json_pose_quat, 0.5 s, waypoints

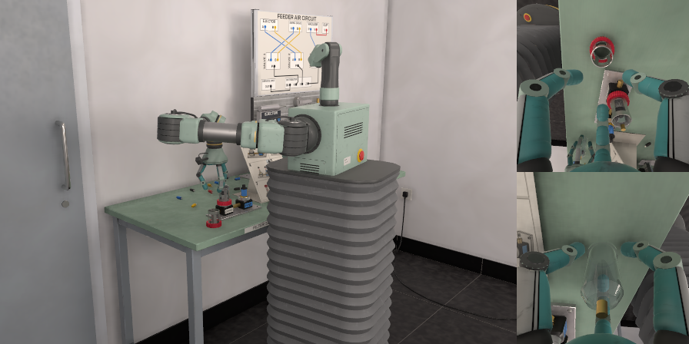R 334 -268 21, 0 0 -100, -86 50 0, 53, tips 0 -34 147, 30 17 147, -30 18 147. L 424 119 150, 0 0 -100, 86 50 0, 57, tips 0 37 146, 32 -19 146, -32 -19 146. Base. Camera -713 1504 632, 55 -80 -23, -83 -56 0
{"right": {"position": [0.334, -0.268, 0.021], "rotation": [0.001, -0.498, 0.867, 0.000], "gripper": 0.053, "thumb": [0.000, -0.034, 0.147], "index": [0.030, 0.017, 0.147], "middle": [-0.030, 0.018, 0.147]}, "left": {"position": [0.424, 0.119, 0.150], "rotation": [0.002, 0.498, 0.867, -0.001], "gripper": 0.057, "thumb": [0.000, 0.037, 0.146], "index": [0.032, -0.019, 0.146], "middle": [-0.032, -0.019, 0.146]}, "base": [0.000, 0.000, 0.000]}

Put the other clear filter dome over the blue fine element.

{"left": {"position": [0.422, 0.134, 0.087], "rotation": [0.000, 0.499, 0.867, 0.000], "gripper": 0.058, "thumb": [0.000, 0.036, 0.146]}}
